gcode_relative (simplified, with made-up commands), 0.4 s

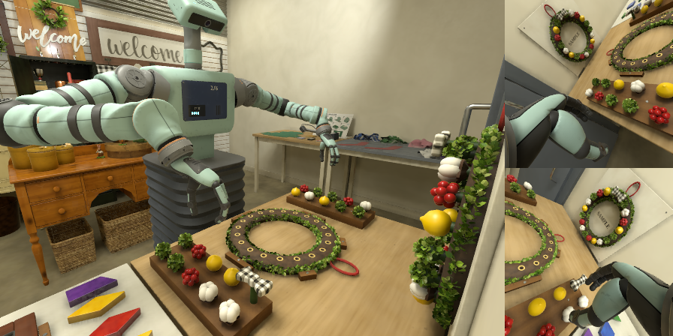R 458 -268 183, 0 0 -100, 93 38 0, 47, tips 13 10 105, 18 71 105, 4 69 105. L 359 392 154, -1 1 -100, -93 37 1, 50, tips 13 -9 105, 18 -71 106, 3 -72 105. Base. Camera 824 -510 396, -68 68 -27, 71 71 0

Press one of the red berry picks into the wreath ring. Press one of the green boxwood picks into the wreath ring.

T1 G91 G1 X-16.7 Y-27.0 Z-68.4 A0.1 B0.0 C13.6 S41.5
T1 M100 (thumb) 0.0 0.5 0.1
T1 M100 (index) 0.0 -4.4 0.9
T1 M100 (middle) 0.0 -0.7 0.1
T2 G91 G1 X56.9 Y-62.9 Z-43.9 A0.0 B-0.2 C-13.0 S44.4
T2 M100 (thumb) 0.0 -2.6 0.3
T2 M100 (index) -0.1 3.2 -0.2
T2 M100 (middle) 0.0 4.7 0.1
